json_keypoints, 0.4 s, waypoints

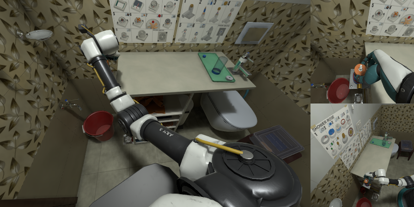R 746 -158 100, 36 35 -87, 71 -71 0, 24, tips 15 20 124, 15 73 125, 6 45 63, -10 43 56, -22 42 51. Base. Head -34 45. Camera 125 -47 474, 48 -39 -78, -55 -83 8
{"arm": {"points": [703.0, -200.6, 204.1, 730.2, -142.7, 100.2, 761.2, -173.8, 100.3], "thumb": [14.6, 20.0, 124.3], "index": [14.6, 73.2, 125.0], "middle": [6.2, 44.6, 62.9], "ring": [-9.9, 43.4, 55.5], "little": [-22.0, 41.8, 50.9]}, "base": [0.0, 0.0, 0.000], "head": [-0.594, 0.787]}

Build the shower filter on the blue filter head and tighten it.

{"arm": {"points": [703.4, -201.0, 205.2, 728.0, -140.7, 101.2, 764.0, -176.8, 101.3], "thumb": [14.7, 14.0, 124.6], "index": [14.0, 79.2, 125.3], "middle": [6.2, 44.1, 63.6], "ring": [-10.0, 42.8, 55.6], "little": [-21.5, 41.5, 50.9]}, "base": [0.0, 0.1, 0.000]}
